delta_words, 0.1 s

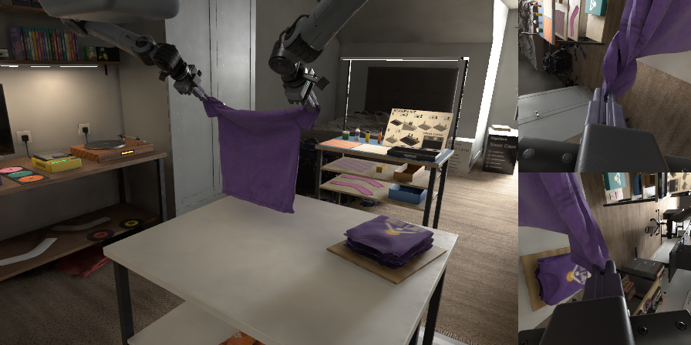R 159 118 1081, 46 65 61, 39 -76 52, 4. L -201 118 1350, 46 64 62, -38 77 -52, 3. Base. Camera 577, 0 29 96, 100 -1 0

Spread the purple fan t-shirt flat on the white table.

R right 1 down 20 away 3 tipaway 0 close 4 L right 2 down 20 away 1 tipaway 0 close 3
